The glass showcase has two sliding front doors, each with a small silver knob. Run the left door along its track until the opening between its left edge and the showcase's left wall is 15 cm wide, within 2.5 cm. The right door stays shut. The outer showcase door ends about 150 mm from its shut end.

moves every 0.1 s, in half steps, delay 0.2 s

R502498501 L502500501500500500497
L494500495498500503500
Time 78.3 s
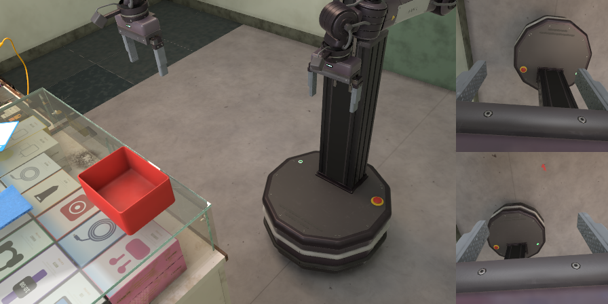C541 R438627479500600500428500570110e447533548 L551659470500600500428500570110e625616519

L483500485494500505485
L463504466487500511500
L438508445481500519475
L424510435478500524500
L421510432478500524485
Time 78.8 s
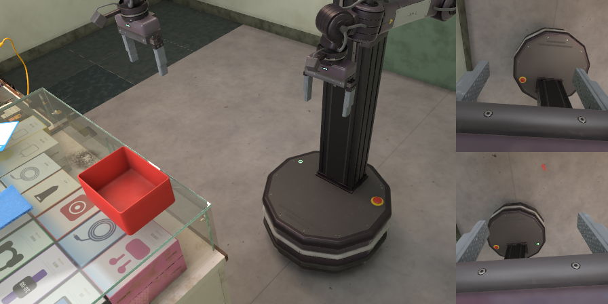C541 R438627479500600500428500570110e447533548 L542660463492599491428500570089e624619511

L421508432476500522500
L421506432475500524489
L421508432475500524500
L422508434477500525489
L422508434477500525500
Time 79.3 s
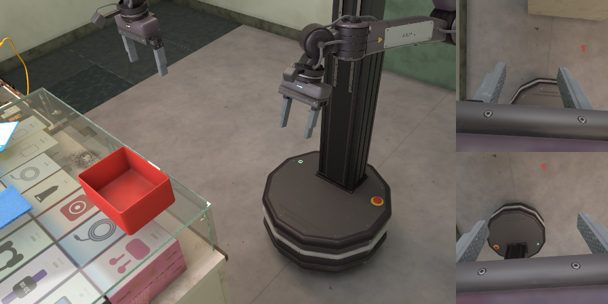C541 R438627478500600500428500570110e447533548 L517664442470590468428501570056e623621480

L422506434477500525493
L422506434475500524500
L424508435475500524500
L424508435475500524500
L424508438475502524500
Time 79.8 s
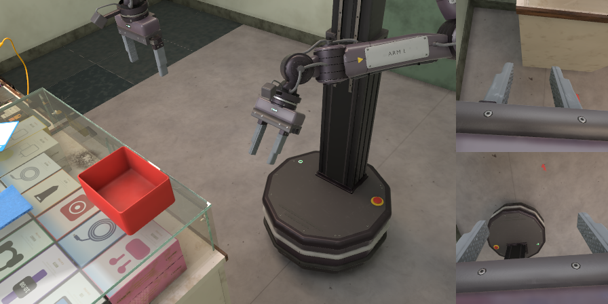C541 R438627478500600500428500570110e447533548 L498666425453574451428500569045e614615456

L429508441478502524500
L439510448480500520500
L455510463484500515500
L472508477490500510500
R503498502 L487504491494500505500e477498498
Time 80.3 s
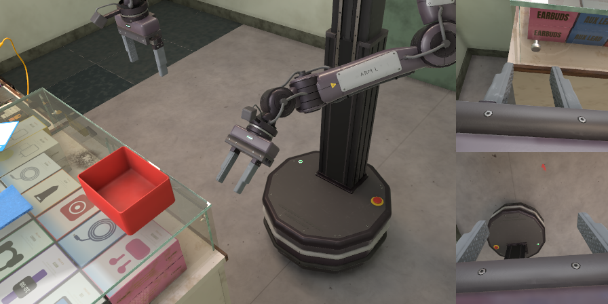C541 R438627478500600500428500570110e447533549 L480669409441552438428500569045e598616454

hold
hold
hold
L502500501
L500502500500500500497
L495506496
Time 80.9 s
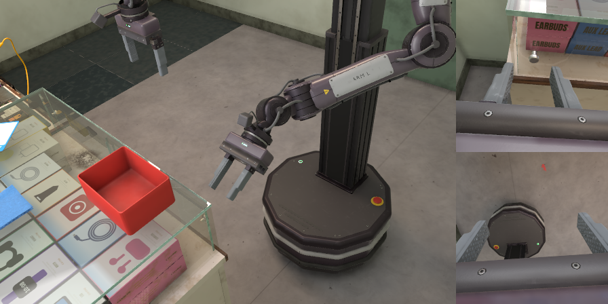C541 R438627478500600500428500570110e447533549 L478670408440550437428500569045e596615454

L489512492
L480522483502500501495
L474526478502500501490
L475526477
L476526478
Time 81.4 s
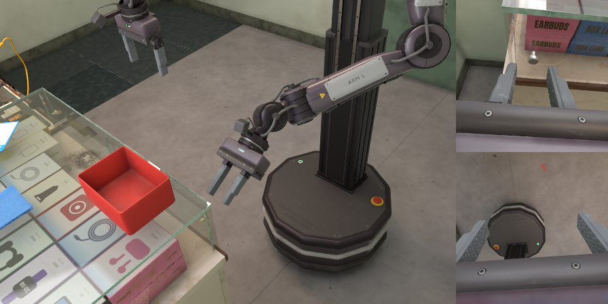C541 R438627478500600500428500570110e447533548 L474675404440550438428500569032e589616455

L480520480
L485514484
L491508489
L496504495
L500500497
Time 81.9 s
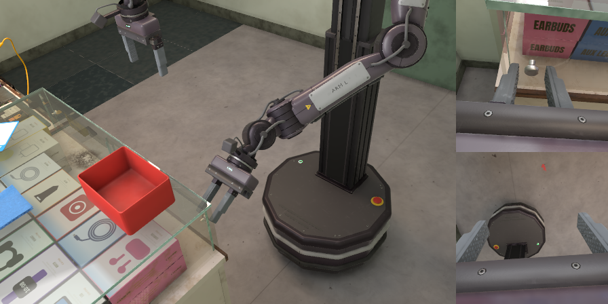C541 R438627479500600500428500570110e447533549 L468680399440550438428500569032e580615456

hold
hold
L503498502500500500468
hold
hold
hold
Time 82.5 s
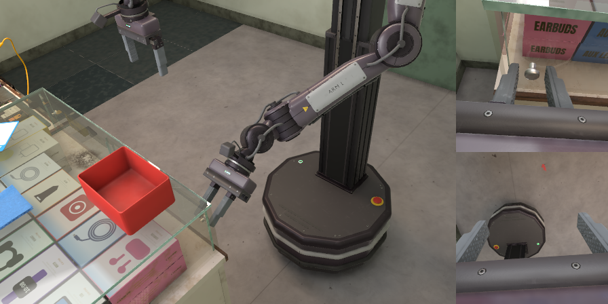C541 R438627479500600500428500570110e447533549 L468680398440550438428500569032e579615456

hold
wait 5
L504496501
hold
hold
hold
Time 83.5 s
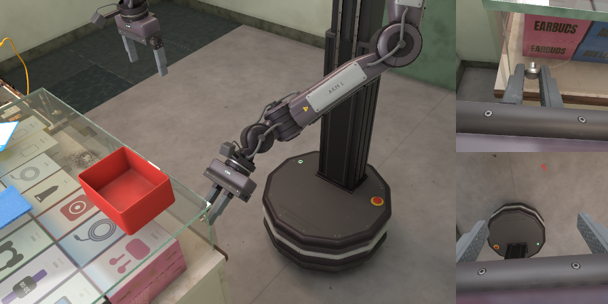C541 R438627478500600500428500570110e447533549 L468680398440550438428500569017e580615456

Le495492489
Le495486479
L503496502e493482475
Le490480476
Le489482477
L500496507
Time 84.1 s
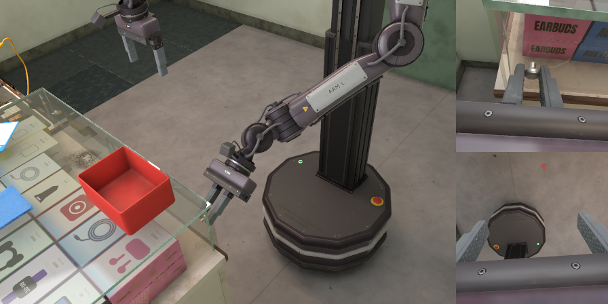C541 R438627478500600500428500570110e447533549 L468680398440550438428500569017e579612451

L493496513
L478496526
L465496541
R500500503 L452496552
L448496558
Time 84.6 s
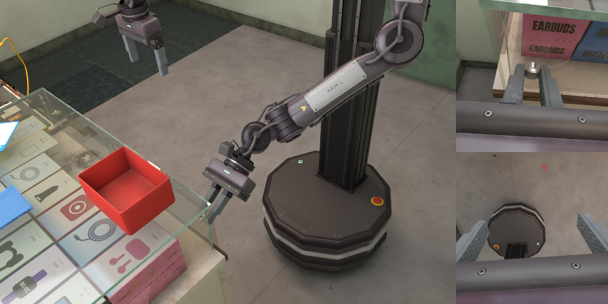C541 R438627478500600500428500570110e447533549 L465680402440550437428500569017e575611452

L444496560e441492534
L445496559
L448496558
R502500501 L448496558
L452496552
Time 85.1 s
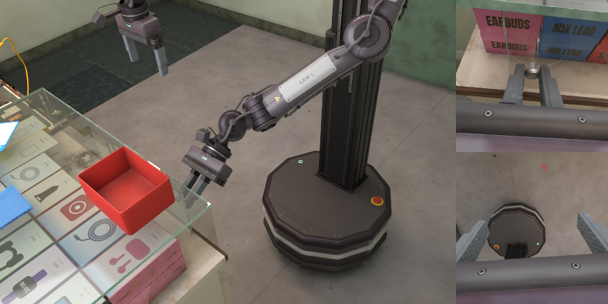C541 R438627478500600500428500570110e447533548 L452680414441550437427500568017e561610462

L464496543
L476496530
R502498501 L485496521
L492496514
hold
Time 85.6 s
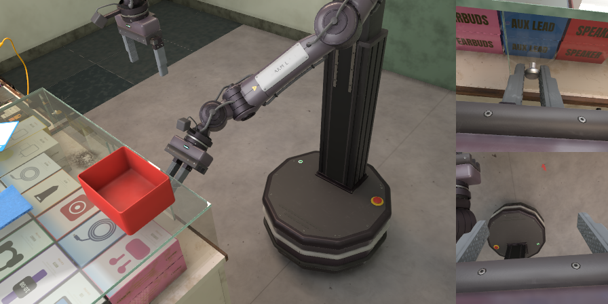C541 R438627479500600500428500570110e447533548 L442680423441550437427500568017e550606471

hold
L499496509502504501533
hold
hold
hold
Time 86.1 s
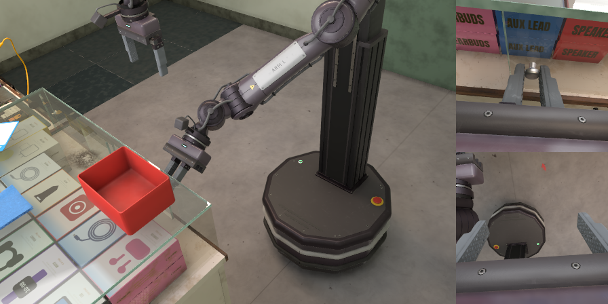C541 R438627479500600500428500570110e447533549 L442680424441550437427500569023e550606471

hold
hold
L508494503e500496493
L515488511e516504482
L526478522e539520477
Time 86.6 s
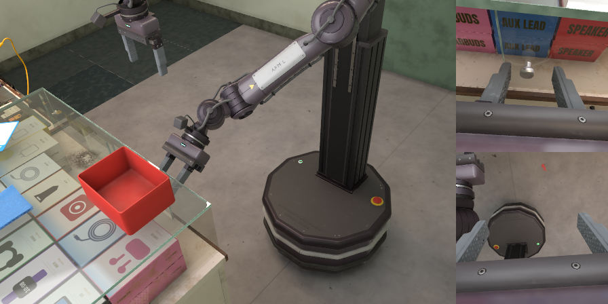C541 R438627479500600500428500570110e447533549 L442680425440550438428500569050e551607470

L541468539e562534476
L551456549
L556454553
L548460547
L532472531
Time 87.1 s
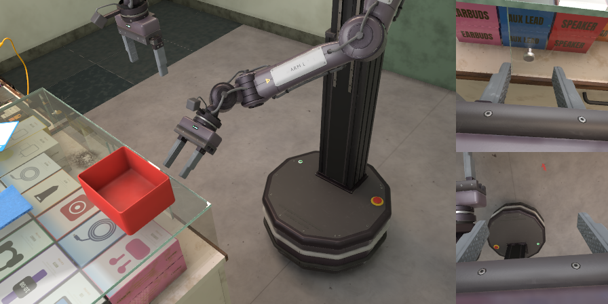C541 R438627479500600500428500570110e447533549 L452671436440550438428499570050e568614462

L517486517
L508494506
hold
hold
hold
